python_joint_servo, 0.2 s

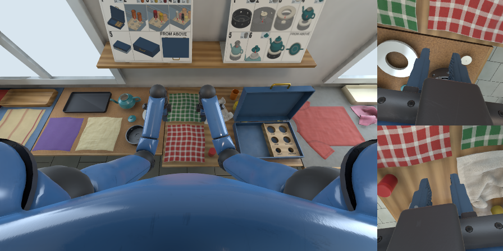R joints -16 18 92 0 -111 -74, 521 -88 187, 0 -1 -100, 100 0 0, 31. L joints -9 16 95 0 -111 -81, 521 142 188, 0 0 -100, -100 0 0, 32. Torso joints 803. Base. Head 0 63. Camera 93 0 908, 45 0 -89, 0 -100 0
right.servo_j([-0.285, 0.317, 1.612, -0.006, -1.929, -1.285])
right.gripper.move(0.031)
left.servo_j([-0.163, 0.286, 1.659, 0.005, -1.946, -1.409])
left.gripper.move(0.032)
torso.move(0.803)
base.move(0.000, 0.000, 0.000)
head.move(0.002, 1.099)

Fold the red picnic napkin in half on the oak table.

right.servo_j([-0.285, 0.317, 1.613, -0.007, -1.929, -1.284])
